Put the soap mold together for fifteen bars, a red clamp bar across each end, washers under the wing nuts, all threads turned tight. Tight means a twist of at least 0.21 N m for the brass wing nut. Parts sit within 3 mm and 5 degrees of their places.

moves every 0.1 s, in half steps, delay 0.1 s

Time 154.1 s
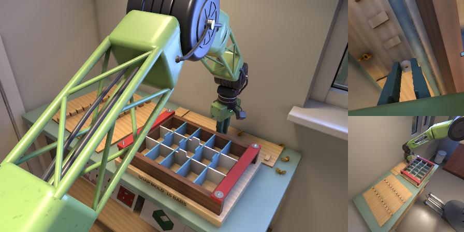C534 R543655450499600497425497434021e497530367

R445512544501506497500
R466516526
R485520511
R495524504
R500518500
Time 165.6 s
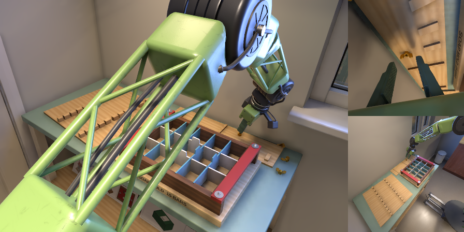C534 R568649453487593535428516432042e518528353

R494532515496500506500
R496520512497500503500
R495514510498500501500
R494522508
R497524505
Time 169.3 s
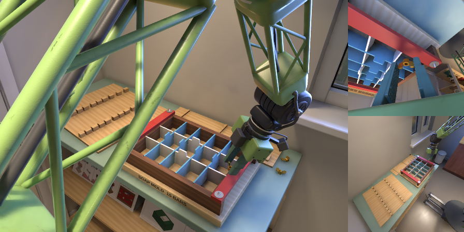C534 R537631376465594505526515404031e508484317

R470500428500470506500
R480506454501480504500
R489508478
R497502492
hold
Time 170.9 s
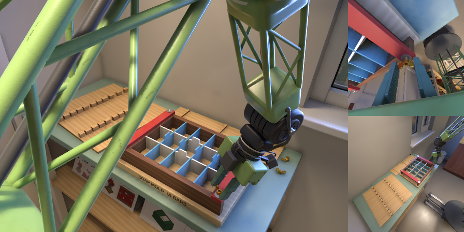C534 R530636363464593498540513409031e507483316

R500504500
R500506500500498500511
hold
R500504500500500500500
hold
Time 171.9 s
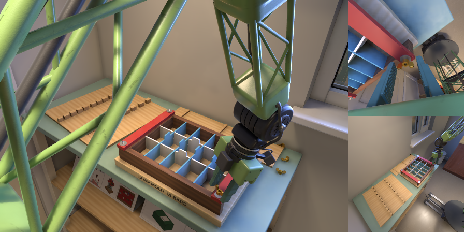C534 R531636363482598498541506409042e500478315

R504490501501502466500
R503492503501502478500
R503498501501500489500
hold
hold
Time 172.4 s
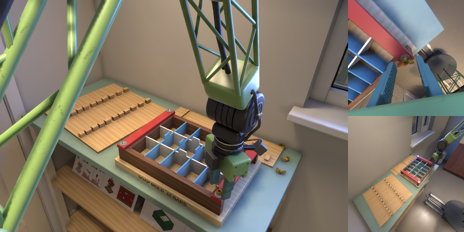C534 R532634363499600500541500409042e493474315

hold
R485502492
R473504488501500497500
R482502485
R506500487
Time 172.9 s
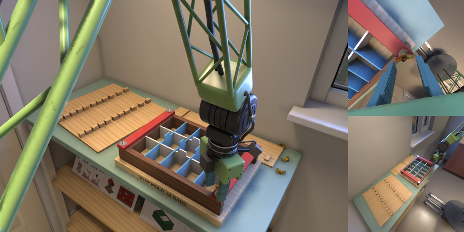C534 R528635362501600500541500409042e491473314

R538500500
R558500517500500500492
R556502511
R537504490500498500500
R518502471500490500500
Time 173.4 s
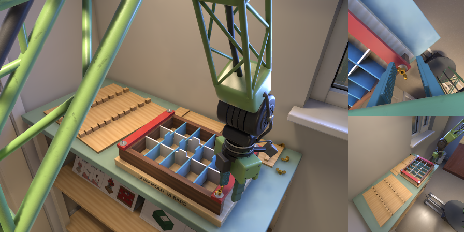C534 R539635362500600500542500409042e498475313

R504502463500484500500
R478500459500480500500
R451500466500478500500
R449500487498478501500
R464500512498480501500
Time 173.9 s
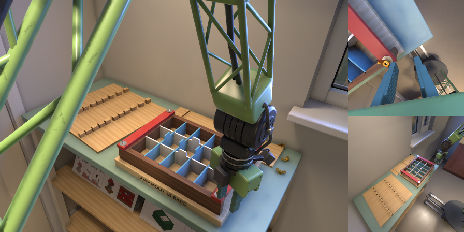C534 R533635354500600501557500418034e495472310

R479502532498480501500
R490500541500478500500
R519500551500478500500
R545500548500480500500
R552502531500480500500
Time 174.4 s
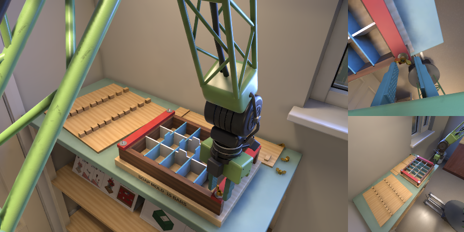C534 R535635364500600500572499430034e495475315

R543502503502480499500
R534500480502478499500
R523498469500478500500
R498500454500480500500
R472500448500480500500
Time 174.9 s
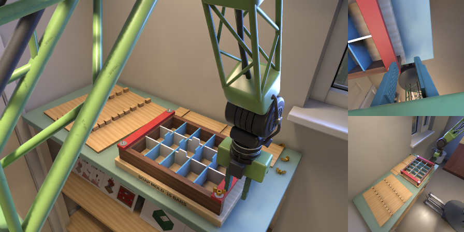C534 R542636360500600500584500446034e499476312

R461500466500480500500
R463500496500478500500
R466500518500478500500
R472500530498480501500
R494500552498480501500
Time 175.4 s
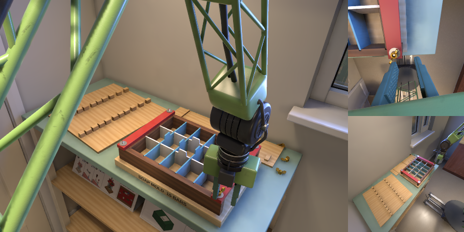C534 R533635358500600500593500463034e495473312

R518502566500478500500
R532502551502480499500
R537502523500480500500
R538498500500480500500
R534500482500478500500
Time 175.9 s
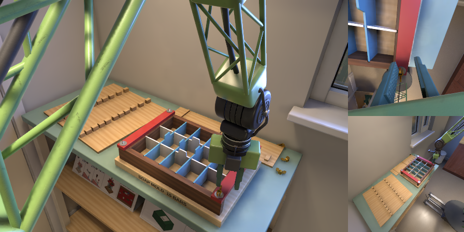C534 R540636368500600500598500482034e498478317

R520500458502478499500
R499500441500480500500
R480500452500480500500
R470500478500480500500
R462502500500478500500
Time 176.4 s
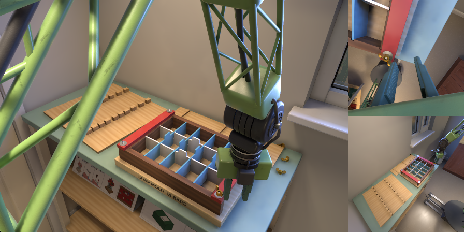C534 R539636358500600501600500501033e498475312

R461500517500478500500
R470500544500480500500
R487500568498480501500
R507502561498480501500
R523502537500480500500
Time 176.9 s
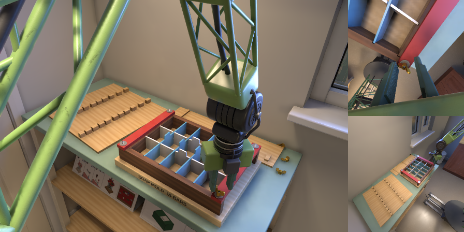C534 R534636369500600499598500520034e494477318

R534500514502478499500
R538500500502478499500
R537500473500480500500
R527500447500480500500
R504500448500480500500
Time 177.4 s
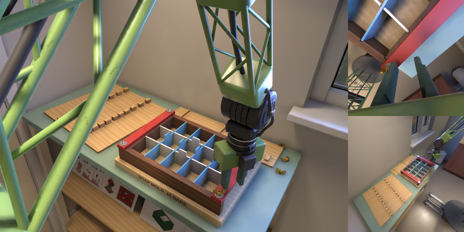C534 R542636365500600500592500539034e499478315

R482500466500478500500
R465500484500478500500
R459500497500480500500
R454500526500480500500
R457502548500480500490
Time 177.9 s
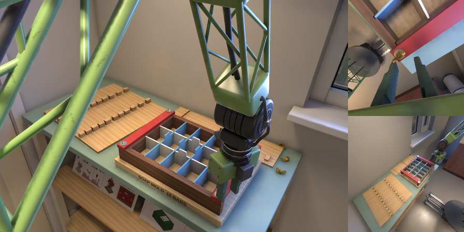C534 R534636363500600501583499556034e495475315

R478506524500488500500
R502508487500496500467
R511506477
hold
R501502497
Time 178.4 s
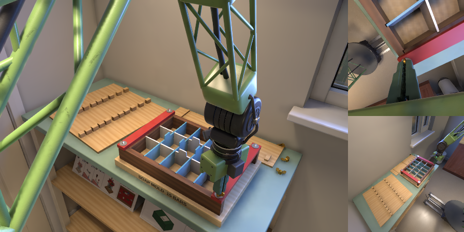C534 R532637364500600501579499561003e494475316

R501502497500506500500
R501502497500534500500
R501502497500566500500
R501502497498582501500
R501502497498586501500
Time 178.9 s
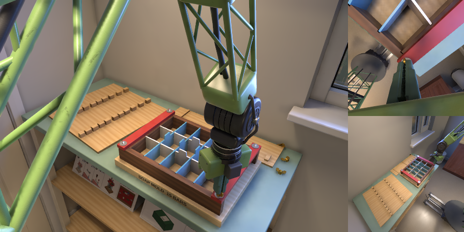C534 R532637364500600500597500526003e494476316

R501502497500588500500
R501502497500588500500
R501502497500588500500
R499502498500578500500
R499502498500546500500
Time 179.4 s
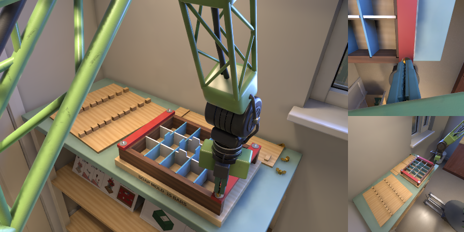C534 R532637364501600500588500453003e494476316

R499502498500518500500
hold
hold
R499502498500504500514
hold
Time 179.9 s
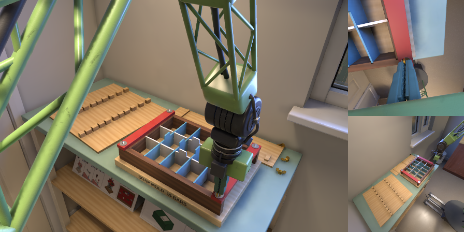C534 R532637364501600500585500448008e494476316

hold
hold
R500494500
R501474502
R508458510497494499522
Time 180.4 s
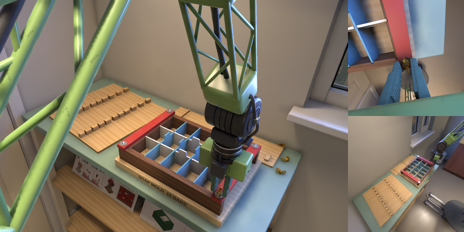C534 R532635364501600500584500447020e494474315

R525458532494482494500
R544470557490470489500
R556488572485460486500
R562500580482454485500
R564510584479452486500
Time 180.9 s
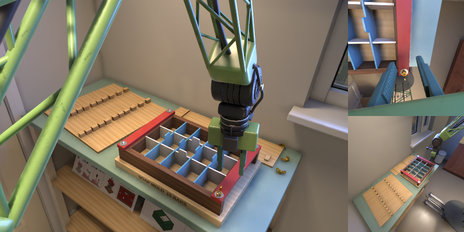C534 R544629379511599491596487474042e493479323

R564510584479452486500
R566508586477452487500
R566508584475452487500
R564508584473454490500
R564508584472454490500
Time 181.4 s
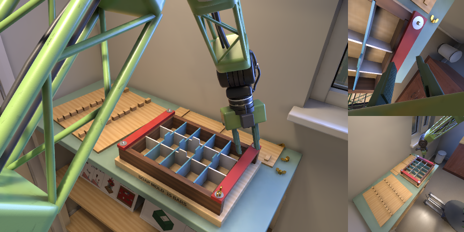C534 R561631401528593478595477521042e496496341

R566510584470454493500
R569516580468456494500
R573522575468458494500
R576530570469460496500
R581542555470464497500
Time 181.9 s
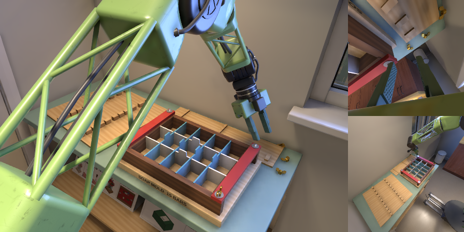C534 R579635422543584466577485561042e502521359

R582556536473470496500
R576566515480478496500
R565564498487486498500
R545552489494492500500
R525534487
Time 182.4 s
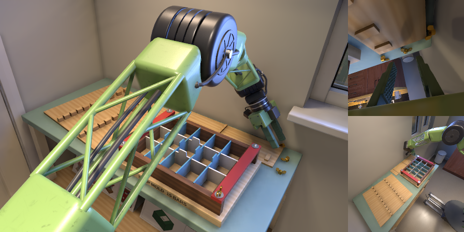C534 R597650426550577461565496576042e512544366

R510514492
hold
hold
hold
R514520491499500498500
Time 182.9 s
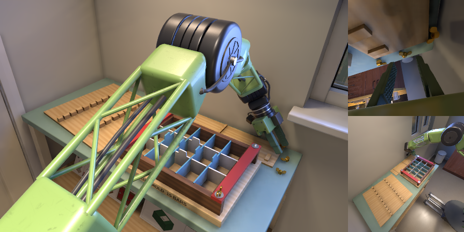C534 R599652425551577461565496576042e513544366

R526540483
R527544480
R518526485
R510512492
hold
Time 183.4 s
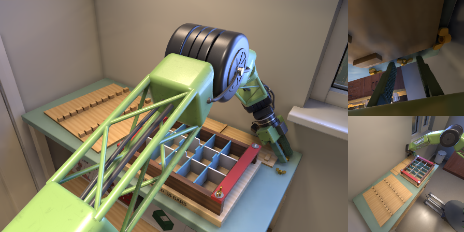C534 R604660421551577461565495576042e517549365

R500502500
R500502500500500500482
hold
hold
hold
hold
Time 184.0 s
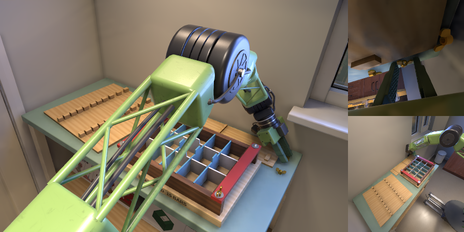C534 R604660421551577461565495576030e517549365

hold
R500500500500500500490
hold
hold
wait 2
R499484503
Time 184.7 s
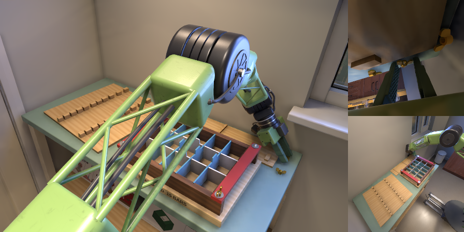C534 R604660421551577461565495576030e517549365

R492470507501496502500
R473468521502486506500
R456480538501474508500
R438490554501464510500
R428496564502458512500
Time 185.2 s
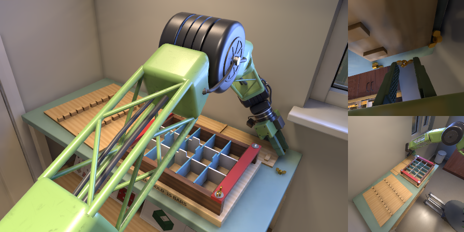C534 R597654427553579468554498584030e511541365

R425496567501456510500
R423498568501454508500
R423498568502454506500
R423496568501454504500
R430500561501458502500
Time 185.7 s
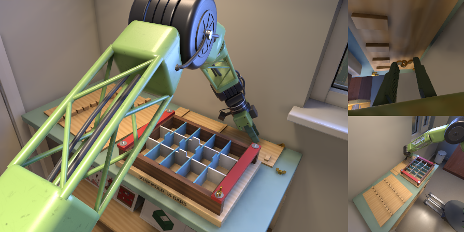C534 R577653445555583492515500599030e497532368

R438502554502462499500
R456504540502472499500
R469514527500482500500
R484524516500490500500
R496522506
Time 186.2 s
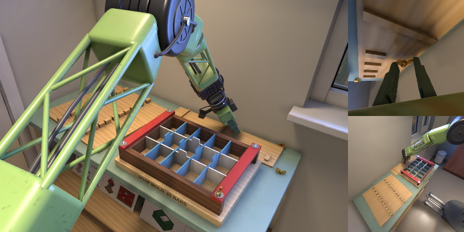C534 R564656456556583507489500599030e491531371

R502514499
hold
hold
hold
R500500500500500500510
hold
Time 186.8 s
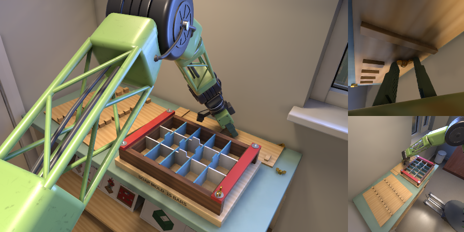C534 R564658457556583507488499599030e491532371

hold
hold
R500488500
R500470500500502500500
R499460498506512500500
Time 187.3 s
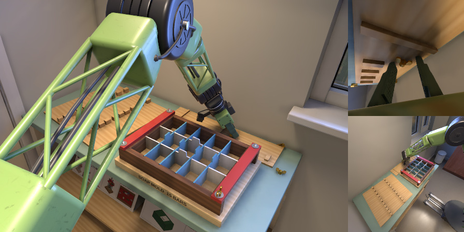C534 R564657457556583507488499599040e491531370

R497468499516528503503
R496482501523540505500
R496492501527548504500
R496496501528550503500
R496498501529550505500
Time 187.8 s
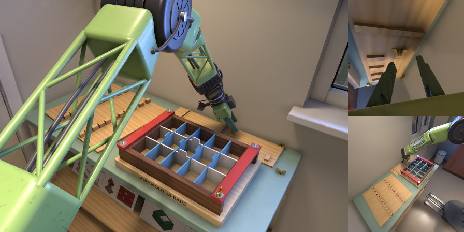C534 R563650457555583504520481596043e490529370

R496498499528552503500
R496498499528552503500
R494500502528552503500
R496498501528552503500
R496498501526552502500
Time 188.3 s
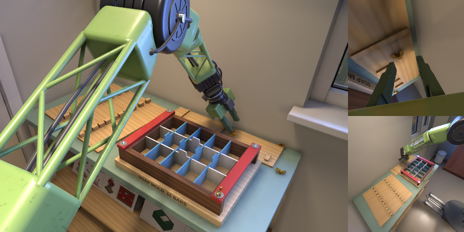C534 R562650457554584501562460568043e489530370

R496498499526550502500
R496498499527550499500
R496498499527552499500
R494498502527552499500
R496498501527552499500
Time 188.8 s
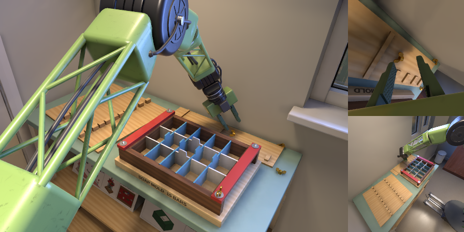C534 R561649457552585497584449520043e489531371

R496496501527552499500
R496498499527552499500
R494498500527552498500
R496496501527552498500
R496496501527554498500
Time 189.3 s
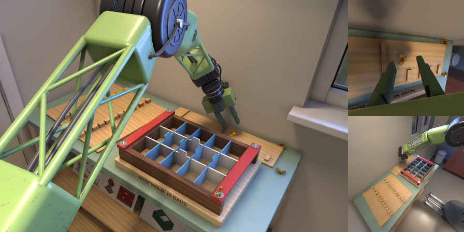C534 R559649457551586493580450466043e488532372

R497498499525554498500
R494498500524552496500
R496498501526552496500
R496498501526552496500
R496498499525552494500
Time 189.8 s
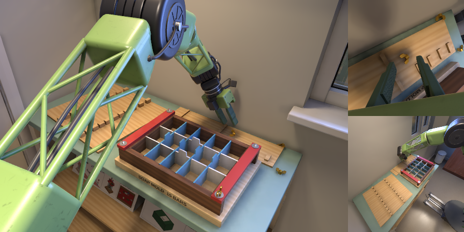C534 R558648457549586489550462422043e488534373

R496500499523554494500
R496498499525554494500
R498498501525552494500
R496496499525552492500
R496500501523552492500
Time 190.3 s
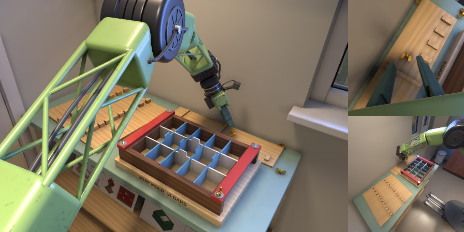C534 R557647457548587485504481402043e488535374

R497504499523552492500
R502506499521544493500
R507512496513532496500
R507514496508518497500
R504510499
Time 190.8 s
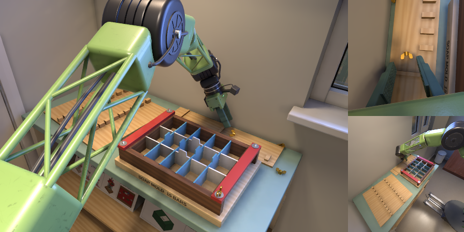C534 R558649456546587482465499406043e489538375

hold
hold
hold
R515518493501506497500
R526534489503510497500
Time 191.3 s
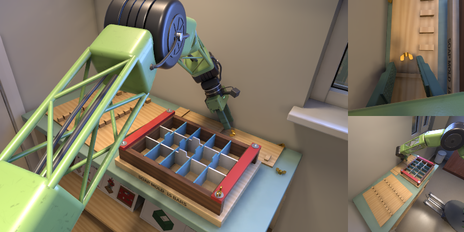C534 R559651456547586482463500407043e489539376

R526538489
R513524496
R506518498
R504520499
R502512499
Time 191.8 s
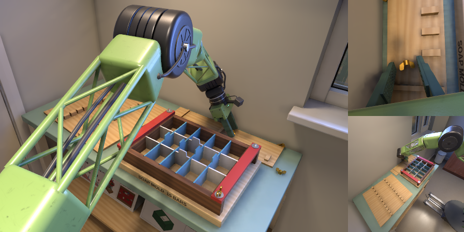C534 R563658455547586481460501408043e493544376

R500504500
R500504500499500498481
hold
hold
hold
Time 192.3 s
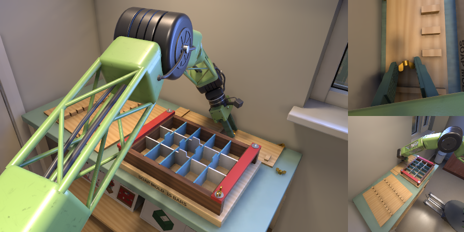C534 R563659454547586481460501408031e492545377

hold
hold
hold
R500500500500500500490
hold
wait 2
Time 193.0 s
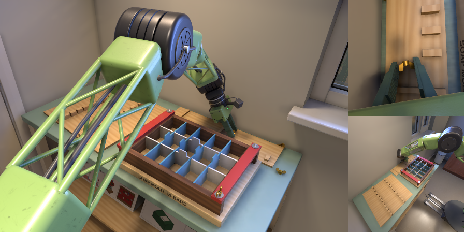C534 R563659454547586481460501408031e492545377

hold
R489478504
R473456509501500502500
R450434508503500508500
R433430501505500515500
R417434490508500523500
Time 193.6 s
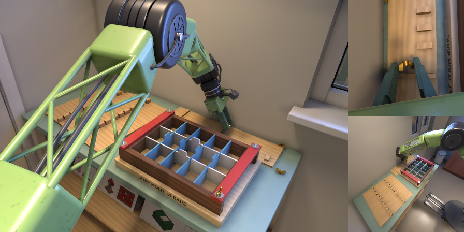C534 R553647456543589483460501408031e487534374

R405444481511500532500
R398460471513500540500
R393470462516498543500
R391480456518498547500
R391486452519498551500
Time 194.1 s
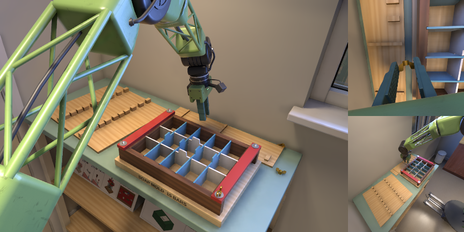C534 R526637447511599495462500408031e482511361

R395490450520498553500
R397492450519498551500
R397492450519498551500
R397492450519498551500
R398490447519498551500
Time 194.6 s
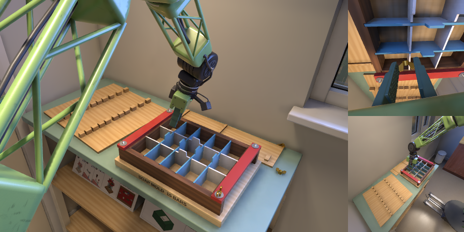C534 R498635434467594512464499407031e483497349

R396490446520498553500
R394486447520498553500
R396484446521498552500
R403484448521498550500
R412486451520500546500
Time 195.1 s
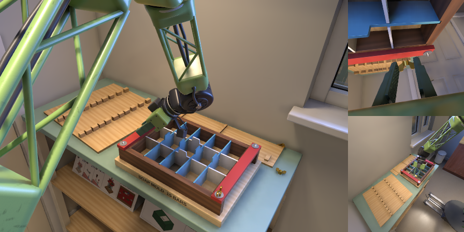C534 R471631420430566526465501406031e485494345

R433494463514500535500
R456502475508498525500
R479506488504498513500
R492504496502500506500
hold
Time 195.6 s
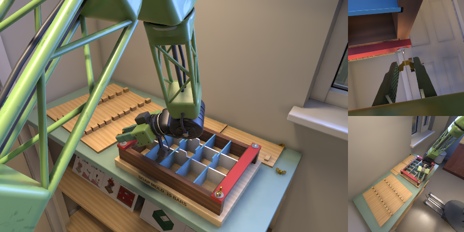C534 R460630414419549530465501406031e487497347

R500500500
hold
R506506498501500497500
R511514496
R511516496499500498500
R506512498
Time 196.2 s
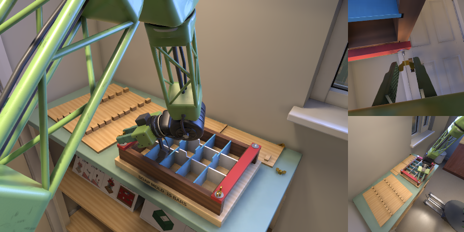C534 R462632413419550531465502406031e488498347

R498510501
R496508501
R496508501
R500506500
R500508500
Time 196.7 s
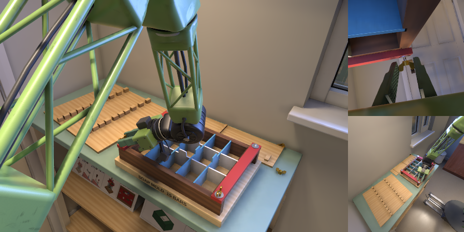C534 R461634414419550531465502406031e489499348

hold
hold
R500502500
R500504500500500500511
hold
hold
